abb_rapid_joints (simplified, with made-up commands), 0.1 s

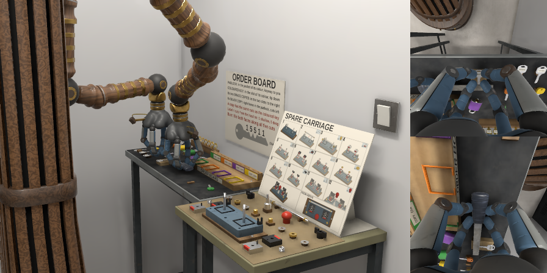R joints -11 50 -99 63 52 -65 -52, 495 229 29, 6 0 -100, -74 67 -4, 36, tips 0 -30 176, 26 8 175, 4 25 176, -24 -7 175. L joints 7 -10 9 105 2 -95 -61, 444 357 55, 0 -1 -100, -70 72 0, 20, tips 0 21 177, 19 0 176, 0 -19 176, -19 0 176. Torso joints 679. Base. Camera -354 -1538 598, 46 86 -23, 88 -47 0
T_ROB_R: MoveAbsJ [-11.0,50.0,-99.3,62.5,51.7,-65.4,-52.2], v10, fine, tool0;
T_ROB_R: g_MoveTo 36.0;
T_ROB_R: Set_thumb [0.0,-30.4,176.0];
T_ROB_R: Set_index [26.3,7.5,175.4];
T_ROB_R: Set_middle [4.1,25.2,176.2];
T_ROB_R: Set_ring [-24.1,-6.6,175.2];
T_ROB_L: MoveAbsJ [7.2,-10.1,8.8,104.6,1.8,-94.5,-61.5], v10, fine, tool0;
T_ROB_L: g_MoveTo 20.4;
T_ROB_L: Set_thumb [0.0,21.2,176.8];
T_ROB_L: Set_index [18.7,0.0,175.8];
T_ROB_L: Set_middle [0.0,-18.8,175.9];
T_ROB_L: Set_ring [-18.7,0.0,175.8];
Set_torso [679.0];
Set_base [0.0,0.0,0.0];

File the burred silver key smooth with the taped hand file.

T_ROB_R: MoveAbsJ [-11.1,49.8,-99.3,62.2,51.7,-65.2,-52.3], v20, fine, tool0;
T_ROB_R: g_MoveTo 21.2;
T_ROB_R: Set_thumb [1.0,-11.5,165.2];
T_ROB_R: Set_index [8.3,-14.7,164.4];
T_ROB_R: Set_middle [-14.9,2.2,162.1];
T_ROB_R: Set_ring [-3.9,14.8,162.9];
T_ROB_L: g_MoveTo 29.8;
T_ROB_L: Set_thumb [0.0,24.6,179.0];
T_ROB_L: Set_index [25.2,0.0,179.0];
T_ROB_L: Set_middle [0.0,-24.7,179.1];
T_ROB_L: Set_ring [-25.2,0.0,179.0];
Set_base [0.0,0.1,0.0];
